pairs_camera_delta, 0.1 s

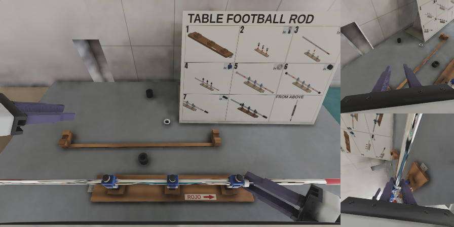R 229 198 432, -71 -27 65, 0 93 38, 27. L -331 -3 463, 40 -1 92, 82 45 -35, 46. Base. Head 0 52. Camera 1350, 0 -62 -79

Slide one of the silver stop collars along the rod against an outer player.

R: position x=-7 y=+1 z=+0 rotation rx=-0.1 ry=-0.1 rz=-0.2 grip=-26 | L: position x=+0 y=+0 z=+0 | base forward=+0 left=+0 turn_left=+0.0 | head pan=-0.1 tilt=-0.1
